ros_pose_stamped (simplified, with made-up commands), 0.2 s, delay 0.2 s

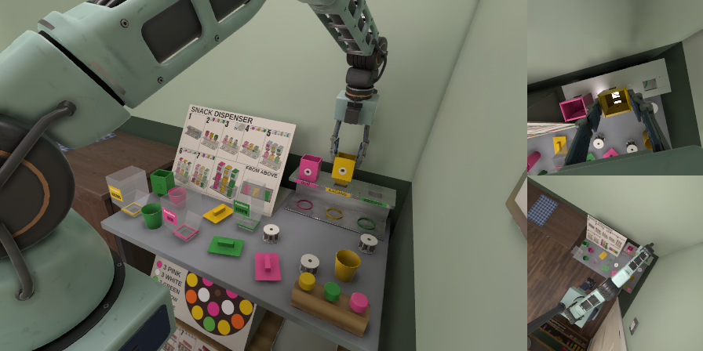R 689 -191 208, 17 -1 -99, 0 -100 1, 55. Base. Camera -32 -270 506, 80 37 -48, 45 -89 5
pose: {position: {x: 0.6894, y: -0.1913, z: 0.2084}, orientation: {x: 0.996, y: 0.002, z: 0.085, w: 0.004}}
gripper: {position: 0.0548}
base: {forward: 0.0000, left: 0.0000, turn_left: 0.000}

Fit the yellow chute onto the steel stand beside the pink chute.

pose: {position: {x: 0.6895, y: -0.1908, z: 0.2059}, orientation: {x: 0.996, y: 0.002, z: 0.085, w: 0.004}}
gripper: {position: 0.0454}
